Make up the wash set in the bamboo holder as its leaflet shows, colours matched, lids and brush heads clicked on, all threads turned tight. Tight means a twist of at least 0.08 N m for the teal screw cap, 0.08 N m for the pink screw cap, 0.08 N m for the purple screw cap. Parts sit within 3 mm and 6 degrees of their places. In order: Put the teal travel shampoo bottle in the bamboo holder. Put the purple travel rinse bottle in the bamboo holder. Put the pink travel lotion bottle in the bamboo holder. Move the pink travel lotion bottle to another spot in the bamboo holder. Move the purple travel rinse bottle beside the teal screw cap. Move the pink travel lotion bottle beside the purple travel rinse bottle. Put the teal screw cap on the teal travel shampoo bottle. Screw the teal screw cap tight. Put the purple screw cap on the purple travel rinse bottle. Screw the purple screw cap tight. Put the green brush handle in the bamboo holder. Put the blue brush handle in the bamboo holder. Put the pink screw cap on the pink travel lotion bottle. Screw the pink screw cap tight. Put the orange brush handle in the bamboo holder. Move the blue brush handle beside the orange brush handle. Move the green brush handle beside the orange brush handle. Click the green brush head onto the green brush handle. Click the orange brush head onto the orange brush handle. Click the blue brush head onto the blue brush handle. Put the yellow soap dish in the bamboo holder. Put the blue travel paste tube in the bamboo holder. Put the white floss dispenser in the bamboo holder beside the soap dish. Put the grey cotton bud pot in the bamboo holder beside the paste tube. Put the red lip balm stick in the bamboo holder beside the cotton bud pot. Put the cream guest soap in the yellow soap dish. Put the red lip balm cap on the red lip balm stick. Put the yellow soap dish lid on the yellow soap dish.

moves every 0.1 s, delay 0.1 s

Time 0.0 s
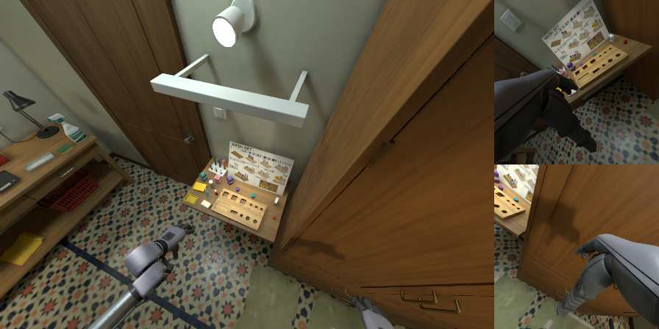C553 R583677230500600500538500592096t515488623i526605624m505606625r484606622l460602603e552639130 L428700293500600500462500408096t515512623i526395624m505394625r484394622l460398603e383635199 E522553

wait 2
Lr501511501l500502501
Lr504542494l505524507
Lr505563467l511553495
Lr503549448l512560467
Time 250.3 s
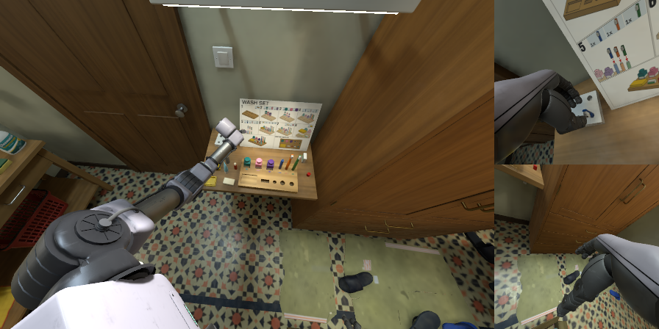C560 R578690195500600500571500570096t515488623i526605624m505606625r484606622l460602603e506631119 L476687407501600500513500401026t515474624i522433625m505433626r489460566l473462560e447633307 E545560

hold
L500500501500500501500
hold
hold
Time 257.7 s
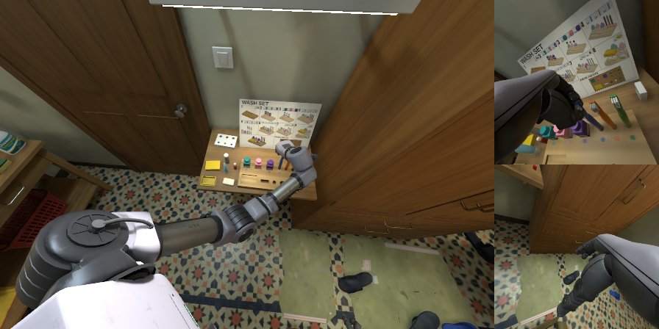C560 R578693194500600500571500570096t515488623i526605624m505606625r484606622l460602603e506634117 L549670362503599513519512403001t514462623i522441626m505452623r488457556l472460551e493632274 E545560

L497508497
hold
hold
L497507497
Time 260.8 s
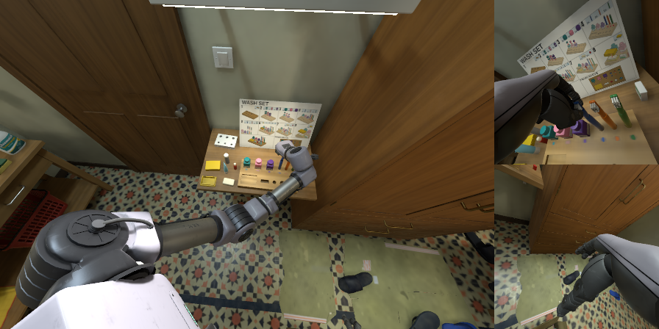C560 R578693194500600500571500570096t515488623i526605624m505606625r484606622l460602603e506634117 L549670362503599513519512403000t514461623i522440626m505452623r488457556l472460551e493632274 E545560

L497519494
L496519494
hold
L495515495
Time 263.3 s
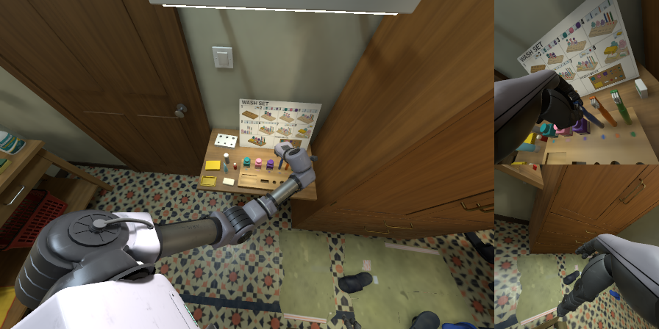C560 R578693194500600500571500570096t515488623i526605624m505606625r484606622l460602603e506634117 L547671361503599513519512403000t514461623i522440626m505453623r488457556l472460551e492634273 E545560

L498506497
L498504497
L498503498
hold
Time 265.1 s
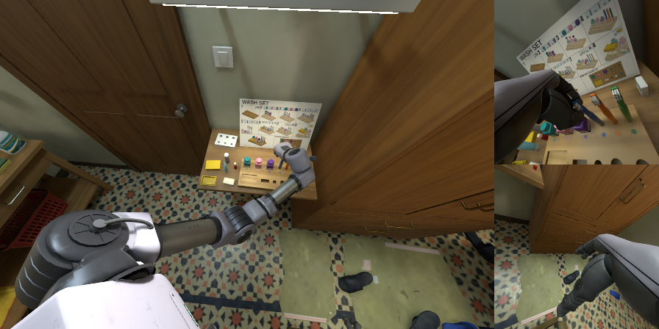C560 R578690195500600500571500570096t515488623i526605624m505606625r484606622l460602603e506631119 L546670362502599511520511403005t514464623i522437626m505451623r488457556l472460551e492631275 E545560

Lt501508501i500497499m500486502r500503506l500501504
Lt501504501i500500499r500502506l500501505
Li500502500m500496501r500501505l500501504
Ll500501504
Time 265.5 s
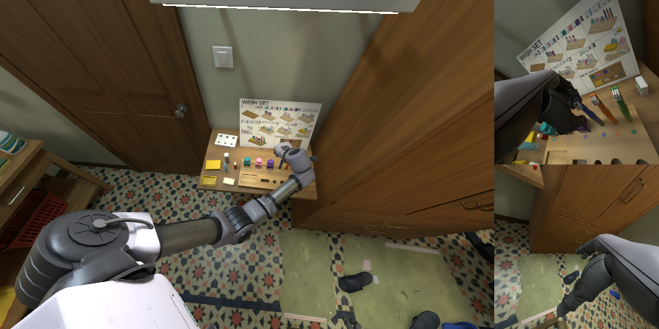C560 R578693193500600500571500570096t515488623i526605624m505606625r484606622l460602603e506634117 L547672360502599511519511402024t515473624i522433625m505436625r489460562l473462555e493633273 E545560

Lr500500502
hold
hold
L499488498
L495478498t500502500i500498500m500497500
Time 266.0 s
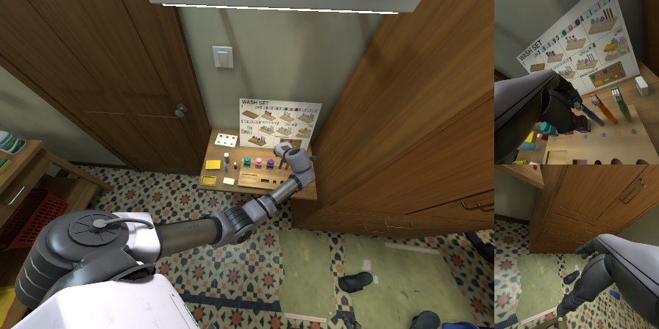C560 R578693193500600500571500570096t515488623i526605624m505606625r484606622l460602603e506634117 L547672360502599511519511402024t515473624i522434625m505434625r489460566l473462559e493633273 E545560

L477481502499501500500t500506500i501494500m500494500
L455493506498503500500t500509500i501491500m500491500
L440504509498504501500t500510500i501490500m500490500
L438508510499504501500t500511500i501489500m500489500
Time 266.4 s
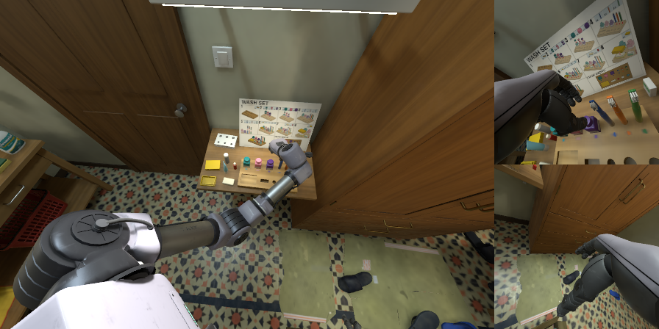C560 R578693194500600500571500570096t515488623i526605624m505606625r484606622l460602603e506634117 L538666361502599510517510402035t515478624i523428625m505428625r489460566l473462559e487638272 E545560

L438510509499504501500t500511500i501489500m500489500
L439510506498504501500t500509500i501492500m500492500
L437511502498504501500
L439511497498504500500
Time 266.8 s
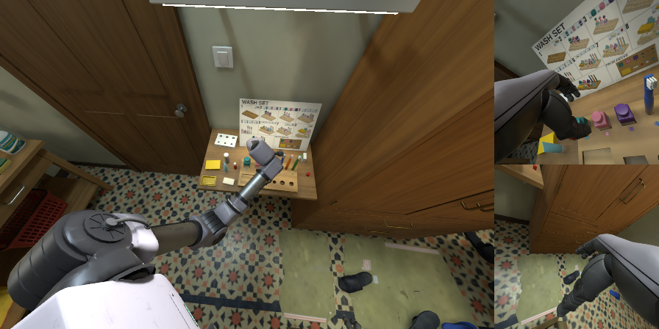C560 R578693193500600500571500570096t515488623i526605624m505606625r484606622l460602603e506634117 L512669364502600508511508401061t515491624i524415625m505415625r489460566l473462559e467647273 E545560

L439511492498504501500
L439511488498504501500
L440511484498504501500
L442511481498504500500
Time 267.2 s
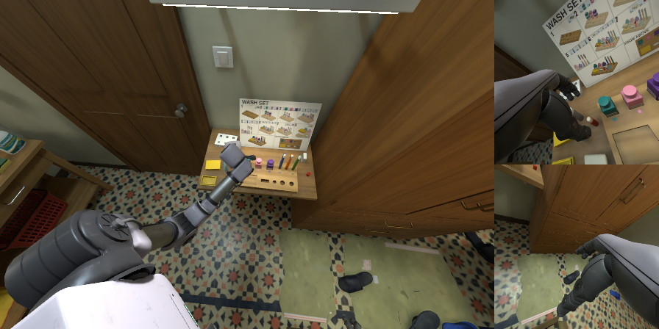C560 R578693193500600500571500570096t515488623i526605624m505606625r484606622l460602603e506634117 L487674362501600506505506400064t515493624i524414625m505414625r489460566l473462559e439652273 E545560

L442513478498504500500
L444516477498504501500
L449525478498505501500
L454534480498505501500
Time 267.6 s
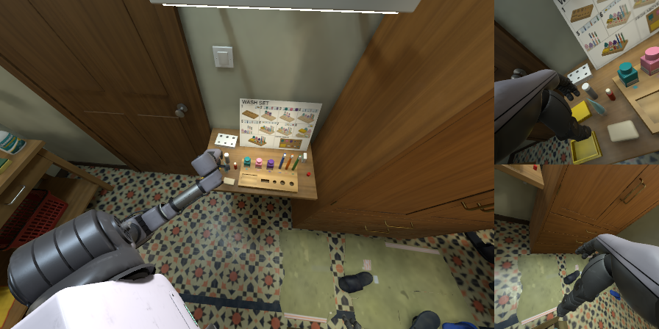C560 R578690195500600500571500570096t515488623i526605624m505606625r484606622l460602603e507631118 L462677354501600503500503400064t515493624i524414625m505414625r489460566l473462559e403642271 E545560

L466540486498504500500
L478541491498503500500
L490535496499502500500
L496526498
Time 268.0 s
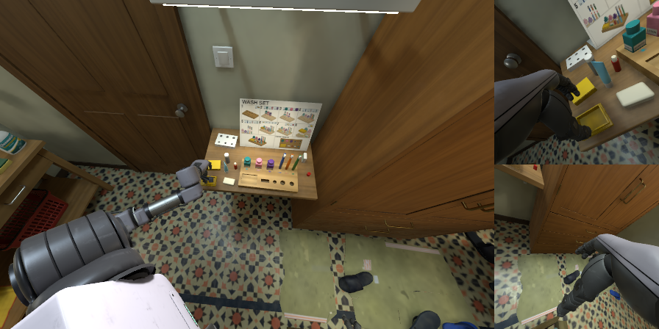C560 R578690195500600500571500570096t515488623i526605624m505606625r484606622l460602603e507631119 L447692348500600501494501400064t515493624i524414625m505414625r489460566l473462559e386633266 E545560

L499515500500501500500
L500507500
hold
hold
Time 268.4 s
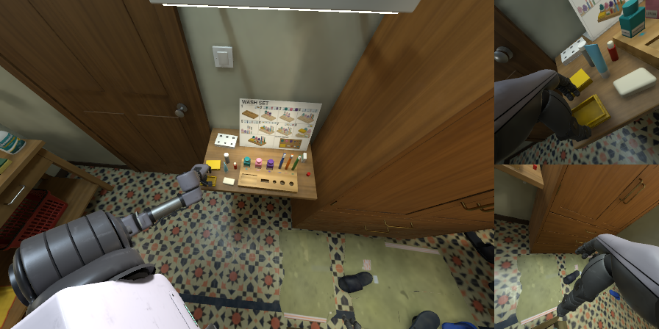C560 R578693194500600500571500570096t515488623i526605624m505606625r484606622l460602603e506634117 L447702346500600500492500400064t515493624i524414625m505414625r489460566l473462559e389637263 E545560

L500500500
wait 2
L500505500
L500510500
L501512500
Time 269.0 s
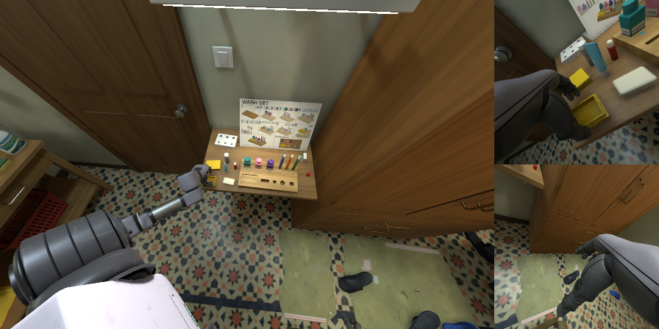C560 R578690195500600500571500570096t515488623i526605624m505606625r484606622l460602603e506632119 L446701347500600500492500400064t515493624i524414625m505414625r489460566l473462559e389636263 E545560

L501511501t500497500i500502500m500502500
L500507501500499500500t500493500i500505500m500505500
L499504500
L500502500t500495500i500505500m500505500
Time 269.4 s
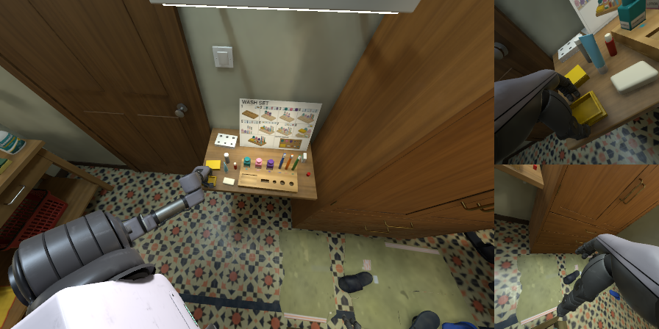C560 R578693193500600500571500570096t515488623i526605624m505606625r484606622l460602603e506634117 L447707346500600500492500400057t515489624i524417625m505417625r489460566l473462559e393640261 E545560

L500501500t500496500i500505500m500505500
Lt500496500i500505500m500505500
Lt500496500i500505500m500505500
Lt500501500i500505500m500505500
Lt500498500i500501500m500501500
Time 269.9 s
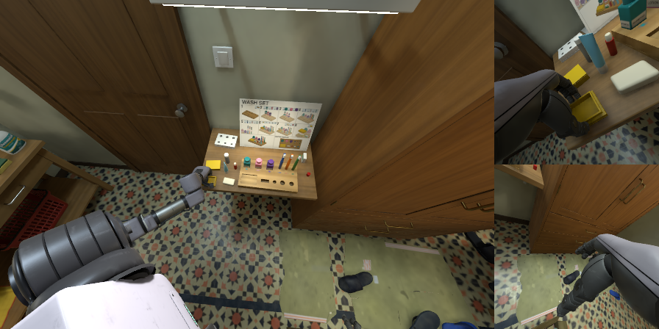C560 R578693194500600500571500570096t515488623i526605624m505606625r484606622l460602603e506634117 L447707346500600500492500400048t515485624i523423625m505422625r489460566l473462559e393640261 E545560

Lt501491499i500502499m500502499r500500499l500500499
Lt501485498i500503499m500503499r500500497l500500497
Lt501485498i500505499m500505499
Li499507499m500507498r500500497l500500497
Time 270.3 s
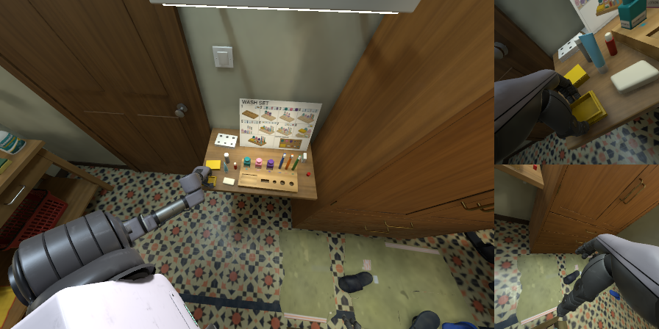C560 R578693193500600500571500570096t515488623i526605624m505606625r484606622l460602603e506634117 L447707346500600500492500400046t515484624i523423625m505423625r489460564l473462557e393640261 E545560

L501495499r500500497l500500498
L503484498l500500498
L512475492500501500500r500500497l500500498
L528474482
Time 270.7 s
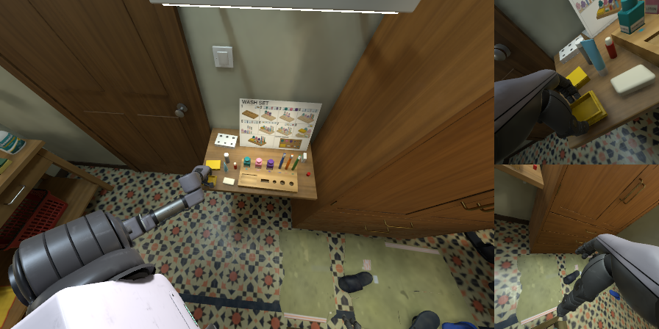C560 R578693193500600500571500570096t515488623i526605624m505606625r484606622l460602603e506634117 L448703346500600500492500400046t515484624i523423625m505423625r489460561l473462555e392639261 E545560

L543480473500502500500m500507499r500499497l500499498
L553488471
L556493478
L560495490499501500500r500499499l500499499
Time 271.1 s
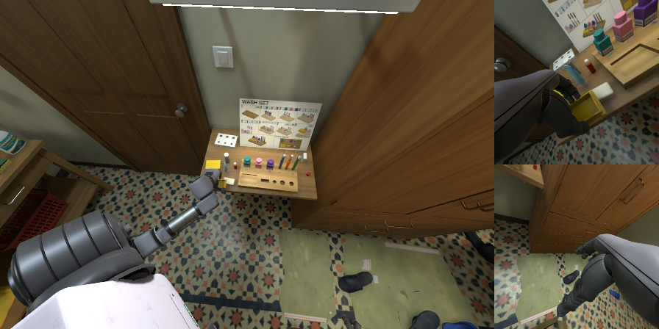C560 R578693193500600500571500570096t515488623i526605624m505606625r484606622l460602603e506634117 L466696335500600500490500400046t515484624i523423625m505423625r488459557l473462552e406647251 E545560

L560495504499502500500
L559495518
L554497525500502500500r500499499l500499499
L548499526
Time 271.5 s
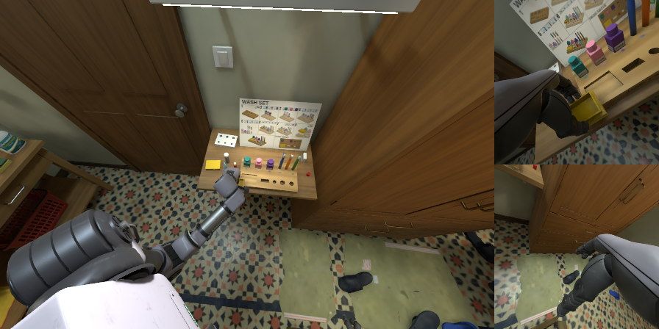C560 R578693193500600500571500570096t515488623i526605624m505606625r484606622l460602603e506634117 L490694338500600499488499401046t515484624i523423625m505423625r488458557l472461552e436654247 E545560

L535504520
L521509512
L510510506
L504507502
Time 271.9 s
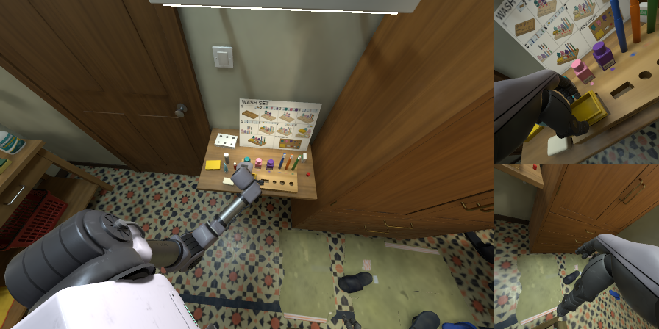C560 R578693194500600500571500570096t515488623i526605624m505606625r484606622l460602603e506634117 L503696345499600499487499401046t515484624i523423625m505423625r488457556l472460551e451654256 E545560

hold
hold
L500500500
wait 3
L500500501501501500500
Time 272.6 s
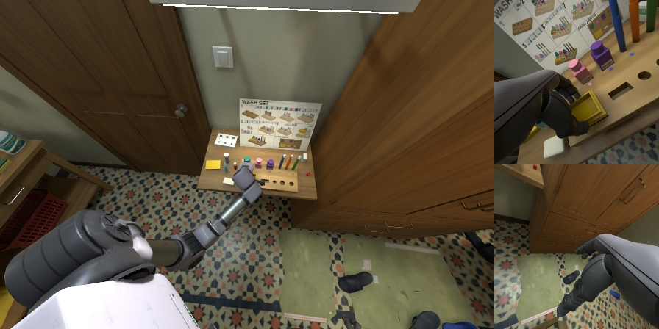C560 R578693193500600500571500570096t515488623i526605624m505606625r484606622l460602603e506634117 L504698346500600500487500401046t515484624i523423625m505423625r488457556l472460551e452654256 E545560

L500501501501501499500
L499502501501501499500
L499503500
L500504500
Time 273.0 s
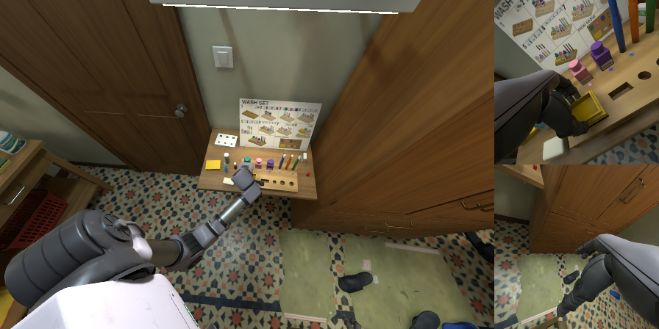C560 R578693193500600500571500570096t515488623i526605624m505606625r484606622l460602603e506634117 L504698346501600501486501401046t515484624i523423625m505423625r488457556l472460551e451654256 E545560

L500505500
L500505500
L500505500
L500505500
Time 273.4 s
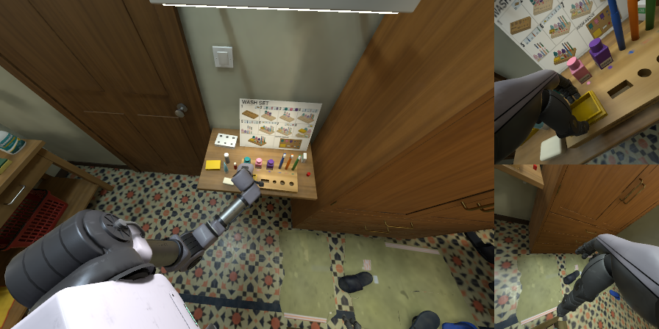C560 R578693193500600500571500570096t515488623i526605624m505606625r484606622l460602603e506634117 L504700346501600501486501401046t515484624i523423625m505423625r488457556l472460551e451654256 E545560

L501505500
L501505500
L501499500
hold
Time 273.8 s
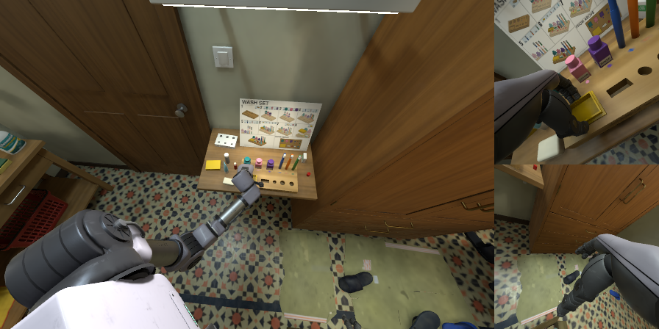C560 R578690195500600500571500570096t515488623i526605624m505606625r484606622l460602603e506632119 L503699348501600501487501401046t515484624i523424625m505423625r488457556l472460551e450652257 E545560

hold
hold
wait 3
L500502500
L501504500
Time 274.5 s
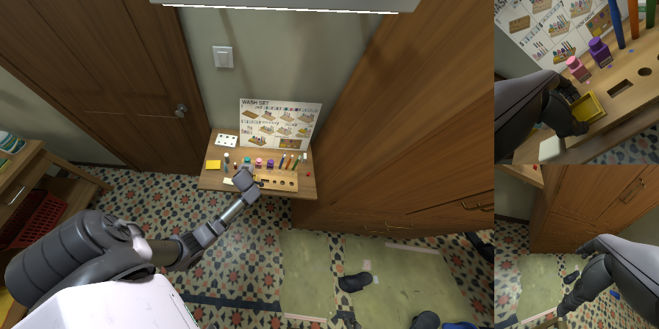C560 R578690195500600500571500570096t515488623i526605624m505606625r484606622l460602603e506631119 L503699348501600501487501401046t515484624i523424625m505423625r488457556l472460551e450652257 E545560

hold
hold
L500501500499500500500
Lt500494499i500503500m500503499
Lt500501500i500499500m500501500
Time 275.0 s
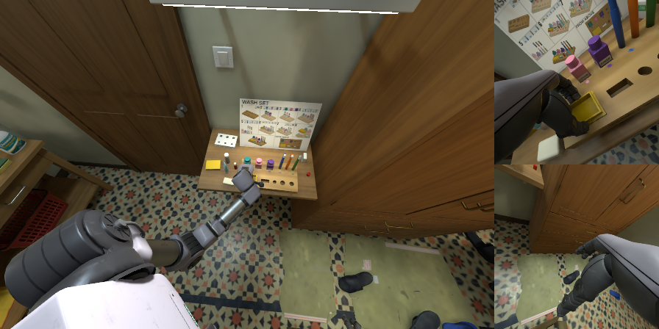C560 R578690195500600500571500570096t515488623i526605624m505606625r484606622l460602603e506631119 L503699348501600501487501401046t515484624i523424625m505423625r488457556l472460551e450652257 E545560

Lm500499500
Li500499500
Lt500501500i500499500m500498500
Li500498500m500498500
Lt500505500i501494500m500493500r500500501l500500501
Lt500506500i501494500m500491500r500501505l500501504
